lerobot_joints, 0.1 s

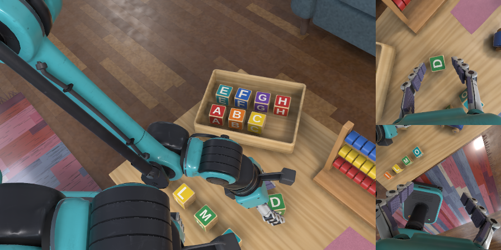R joints -8 39 145 0 90 8, 539 -105 719, 0 0 -100, 0 -100 0, 116. L joints -9 80 156 -9 66 21, 711 104 502, 42 7 -91, 17 -98 0, 70. Torso joints 19. Camera 626 -189 1264, -13 54 -83, 99 5 -11
{"right_j1.pos": -8.2, "right_j2.pos": 39.4, "right_j3.pos": 145.2, "right_j4.pos": -0.1, "right_j5.pos": 89.9, "right_j6.pos": 8.2, "right_grip.pos": 100, "left_j1.pos": -9.2, "left_j2.pos": 79.7, "left_j3.pos": 156.1, "left_j4.pos": -8.9, "left_j5.pos": 66.3, "left_j6.pos": 21.1, "left_grip.pos": 60, "t1.pos": 19.2}

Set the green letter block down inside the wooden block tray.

{"right_j1.pos": -8.2, "right_j2.pos": 39.4, "right_j3.pos": 145.2, "right_j4.pos": -0.1, "right_j5.pos": 89.9, "right_j6.pos": 8.2, "right_grip.pos": 100, "left_j1.pos": -9.2, "left_j2.pos": 81.3, "left_j3.pos": 155.6, "left_j4.pos": -9.0, "left_j5.pos": 66.4, "left_j6.pos": 21.5, "left_grip.pos": 60, "t1.pos": 19.3}
